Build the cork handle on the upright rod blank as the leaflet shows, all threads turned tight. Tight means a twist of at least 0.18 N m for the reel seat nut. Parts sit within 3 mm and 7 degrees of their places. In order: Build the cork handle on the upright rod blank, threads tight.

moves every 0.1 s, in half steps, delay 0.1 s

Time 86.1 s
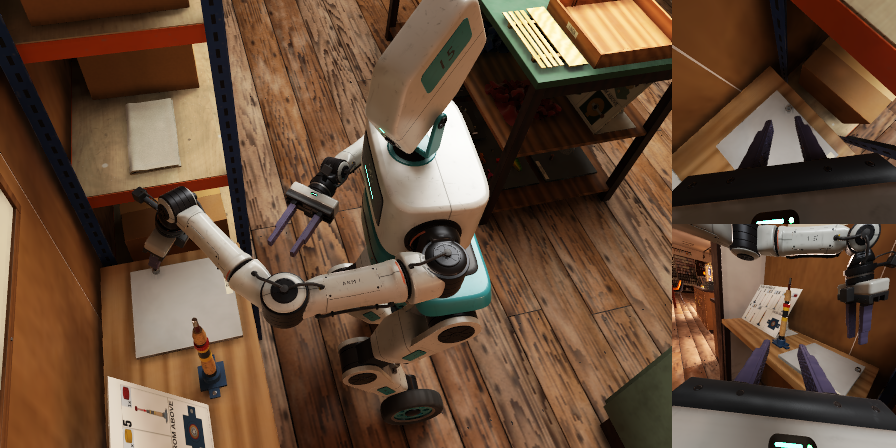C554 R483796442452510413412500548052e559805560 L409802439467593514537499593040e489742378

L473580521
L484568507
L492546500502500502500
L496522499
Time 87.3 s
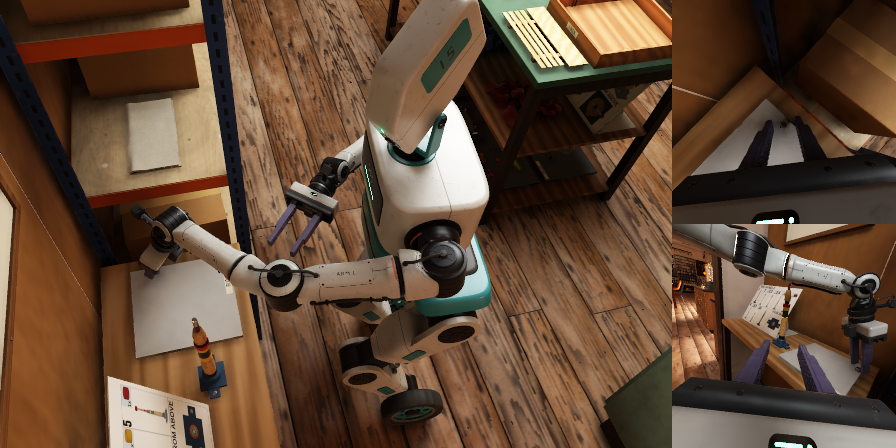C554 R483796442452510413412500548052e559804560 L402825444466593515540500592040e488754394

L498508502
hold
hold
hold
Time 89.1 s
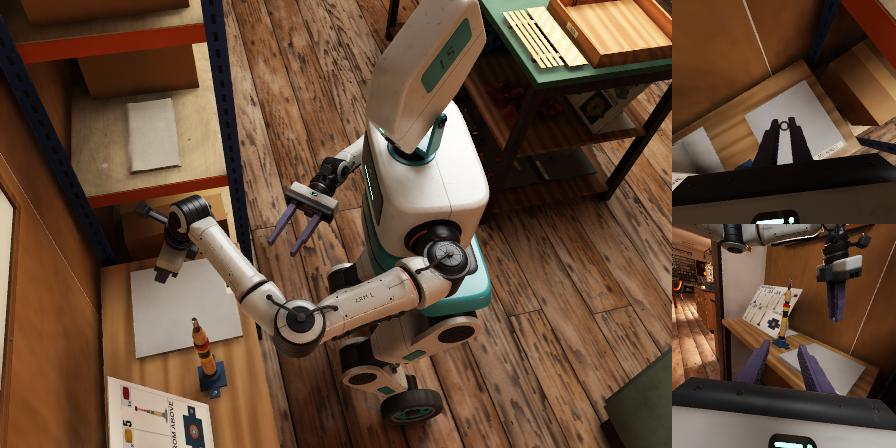C554 R483796442452510413412500548052e559804560 L419786416462592505513500599018e496736361

L541424433500480498500e536456457
L541424435498480498500e535462462
L543424435498480498500
L543424434500480498500
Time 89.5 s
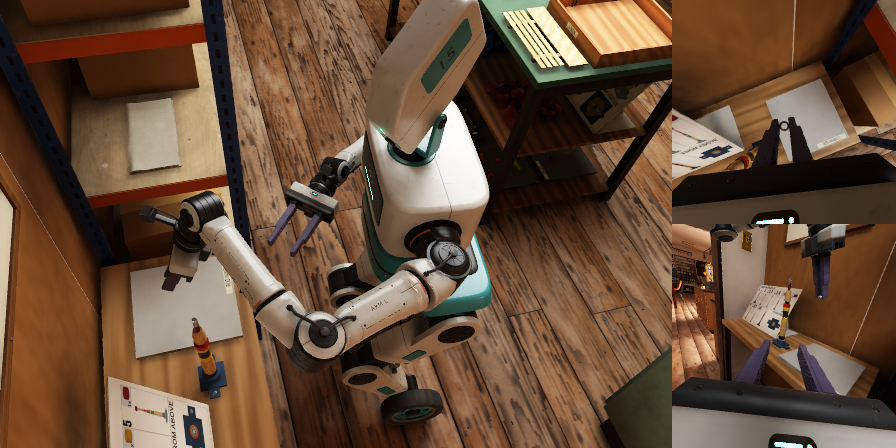C554 R483796442452510413412500548052e559805560 L429767399462593499496500600018e505726349

L543424434500480500500
L543430434498480500500
L546452430498482498500
L546478428500484498500
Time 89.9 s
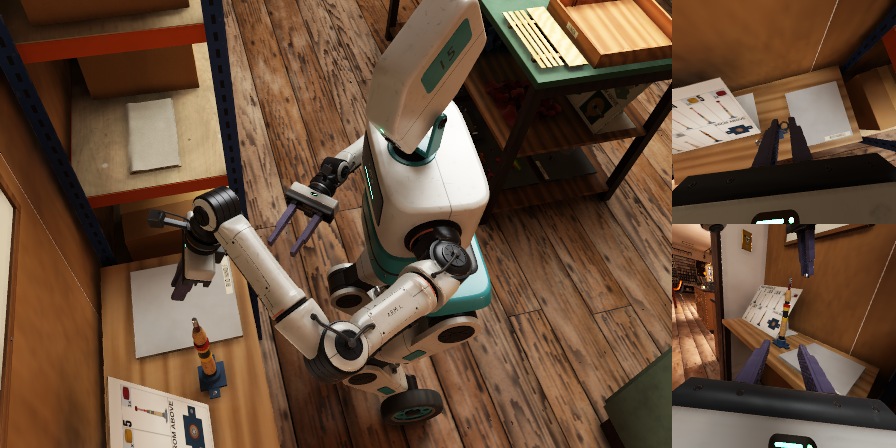C554 R483796442452510413412500548052e559805560 L439753385463593493482500598018e514721342

L537498441500490500500
L525506460500494500500
L512508482
L503504495
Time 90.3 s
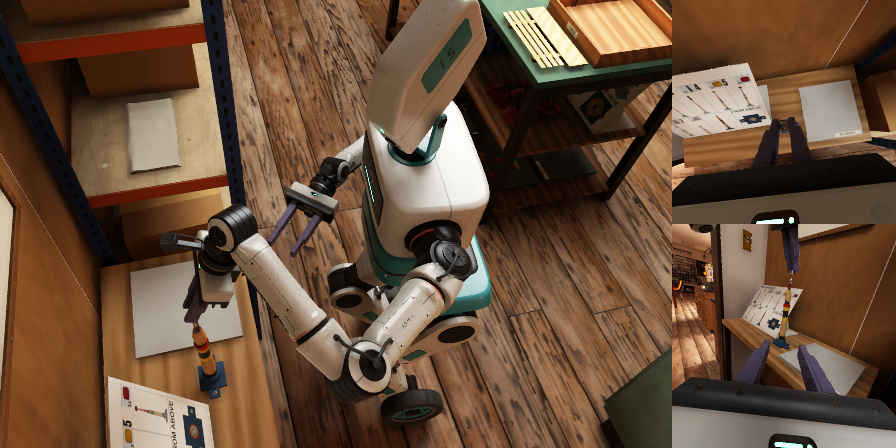C554 R483796442452510413412500548052e559805560 L445753375463592492476499597018e520722336

hold
hold
L500510500
L500522500
L500532500
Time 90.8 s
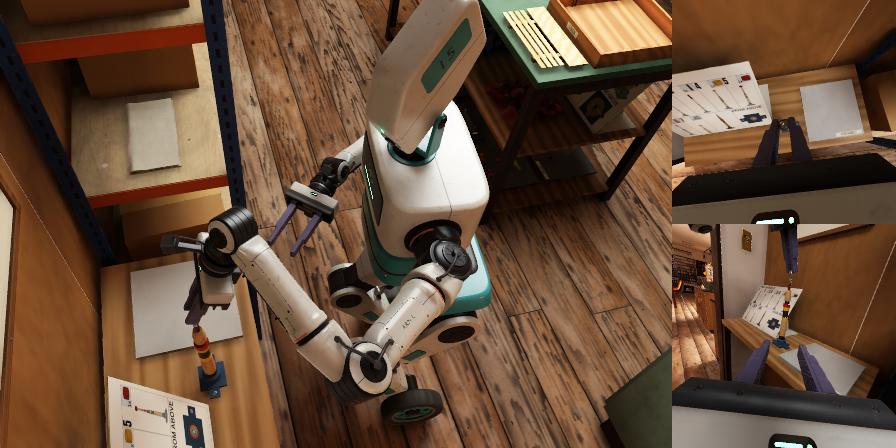C554 R483796442452510413412500548052e559805560 L445755375463593491476500597018e521724335

L500534500
L500542502
L500548500
L500538500
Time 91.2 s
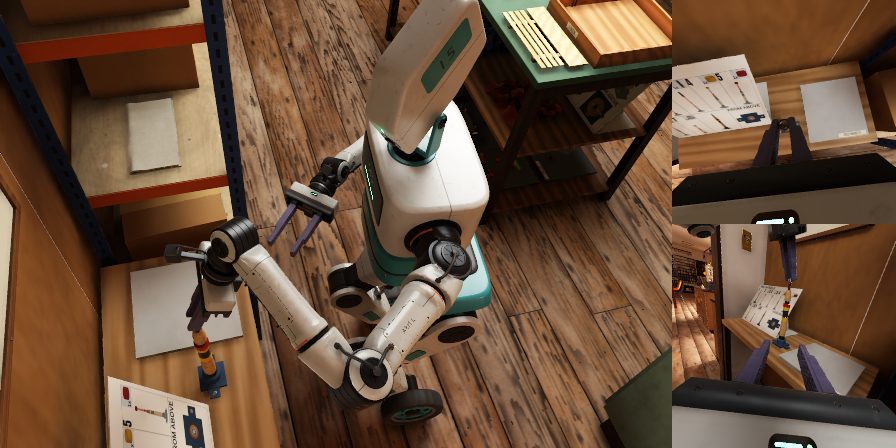C554 R483796442452510413412500548052e559805560 L445762375463593491476500597018e522726334

L500524500500500498534
L500512500
L500506500
hold
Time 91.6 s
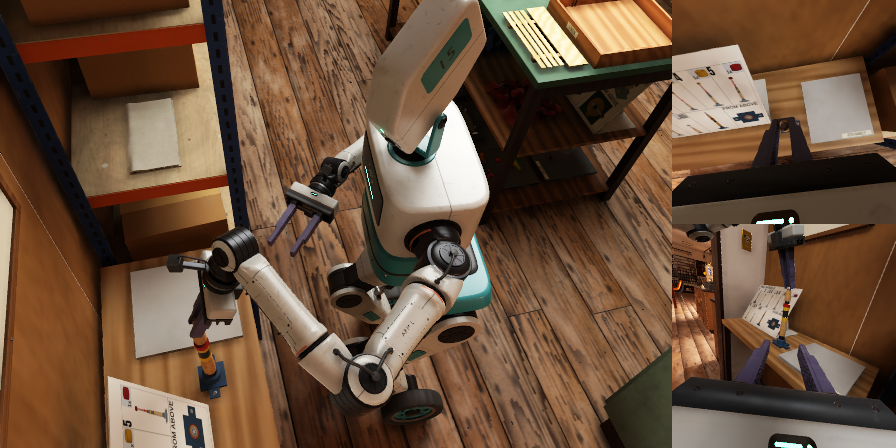C554 R483796442452510413412500548052e559805560 L445768375464593491476500597018e522729333

hold
hold
L500500500
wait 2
L510480502
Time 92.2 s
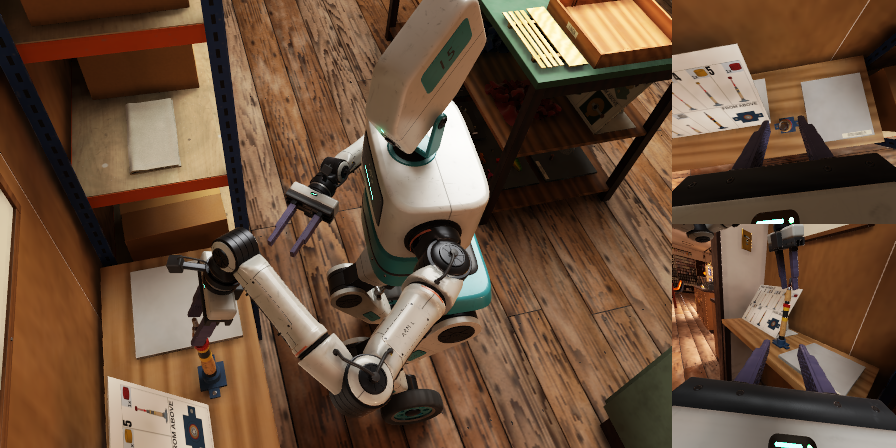C554 R483796442452510413412500548052e559805560 L445768375464593491476500597052e522729333

L525458505e508478500
L545440512e515472497
L560436515e519470496
L572444518
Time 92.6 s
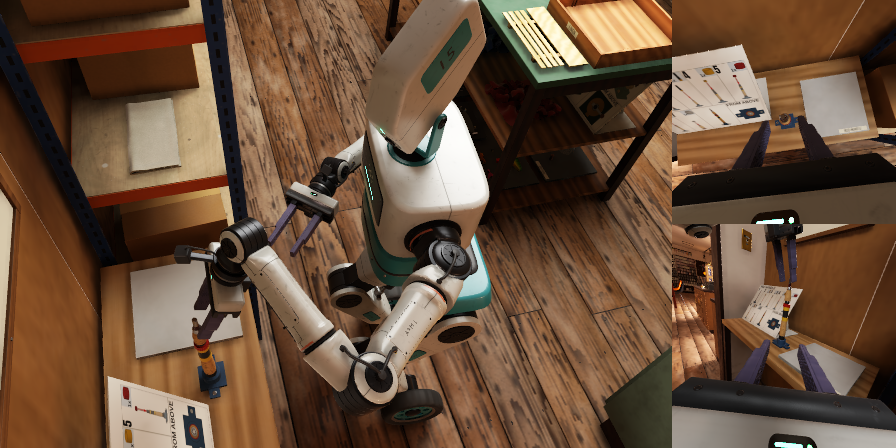C554 R483796442452510413412500548052e559805560 L452758377463593491476500597052e525724332

L575458520
L562472515e524480493
L543482511e524476495
L521492507e515484497
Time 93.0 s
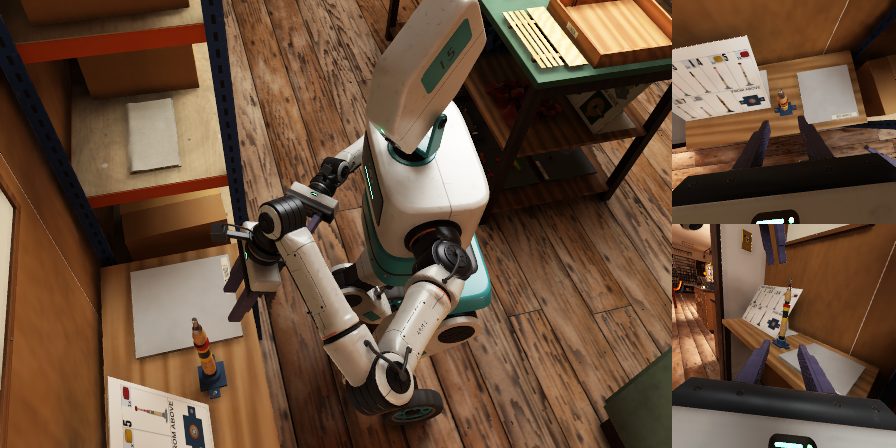C554 R483796442452510413412500548052e559805560 L465750380463592491476500597052e529720331

L508498502
hold
hold
hold
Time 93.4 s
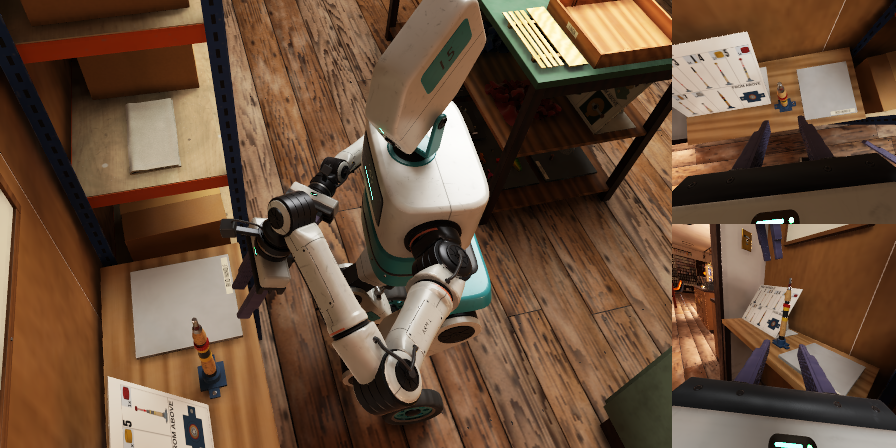C554 R483796442452510413412500548052e559805560 L468749381464593491476500597052e531718331

hold
hold
hold
hold
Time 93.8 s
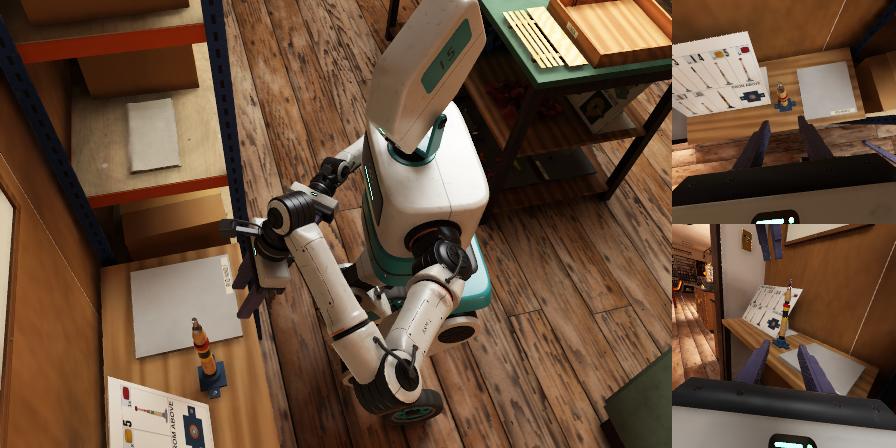C554 R483796442452510413412500548052e559805560 L468749381464593491476500597052e531718331

hold
hold
hold
hold
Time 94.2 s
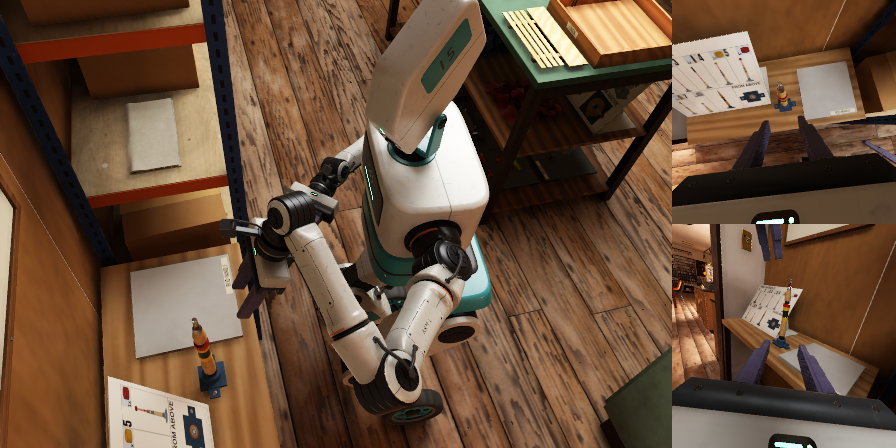C554 R483796442452510413412500548052e559805560 L468749381464593491476500597052e531718331

done
